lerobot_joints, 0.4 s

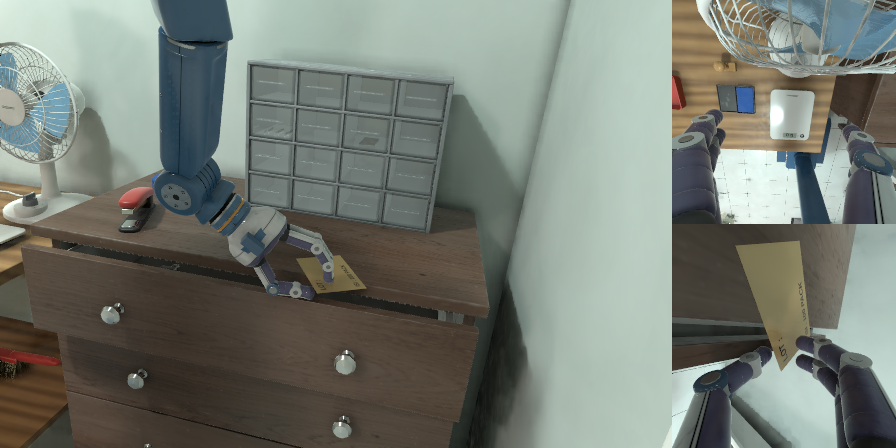R joints 123 48 109 -137 -63 155, 467 -588 8, 23 -75 -62, 17 -59 79, 26, tips 0 -22 146, 12 21 146, -12 21 146. L joints 133 0 63 0 -69 90, 659 225 229, 0 0 -100, 0 -100 0, 126, tips 0 75 145, 12 -74 147, -12 -74 147. Torso joints 744. Camera -162 -732 351, 92 18 -36, 22 -97 8
{"right_j1.pos": 123.0, "right_j2.pos": 48.3, "right_j3.pos": 108.7, "right_j4.pos": -137.4, "right_j5.pos": -62.8, "right_j6.pos": 155.4, "right_grip.pos": 20, "right_thumb_x.pos": 0.0, "right_thumb_y.pos": -22.2, "right_thumb_z.pos": 145.6, "right_index_x.pos": 11.5, "right_index_y.pos": 20.8, "right_index_z.pos": 146.5, "right_middle_x.pos": -11.5, "right_middle_y.pos": 20.7, "right_middle_z.pos": 146.5, "left_j1.pos": 133.1, "left_j2.pos": 0.0, "left_j3.pos": 62.8, "left_j4.pos": 0.0, "left_j5.pos": -69.4, "left_j6.pos": 90.0, "left_grip.pos": 100, "left_thumb_x.pos": 0.0, "left_thumb_y.pos": 75.1, "left_thumb_z.pos": 145.4, "left_index_x.pos": 11.5, "left_index_y.pos": -74.1, "left_index_z.pos": 146.5, "left_middle_x.pos": -11.5, "left_middle_y.pos": -74.1, "left_middle_z.pos": 146.5, "t1.pos": 743.7}

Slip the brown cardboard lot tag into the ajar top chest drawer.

{"right_j1.pos": 122.6, "right_j2.pos": 48.2, "right_j3.pos": 107.5, "right_j4.pos": -137.5, "right_j5.pos": -62.0, "right_j6.pos": 155.3, "right_grip.pos": 7, "right_thumb_x.pos": 0.0, "right_thumb_y.pos": -13.3, "right_thumb_z.pos": 145.6, "right_index_x.pos": 11.5, "right_index_y.pos": 12.2, "right_index_z.pos": 146.5, "right_middle_x.pos": -11.5, "right_middle_y.pos": 12.0, "right_middle_z.pos": 146.5, "left_j1.pos": 133.1, "left_j2.pos": 0.0, "left_j3.pos": 62.7, "left_j4.pos": 0.0, "left_j5.pos": -69.4, "left_j6.pos": 90.0, "left_grip.pos": 100, "left_thumb_x.pos": 0.0, "left_thumb_y.pos": 75.1, "left_thumb_z.pos": 145.4, "left_index_x.pos": 11.5, "left_index_y.pos": -74.1, "left_index_z.pos": 146.5, "left_middle_x.pos": -11.5, "left_middle_y.pos": -74.1, "left_middle_z.pos": 146.5, "t1.pos": 743.7}
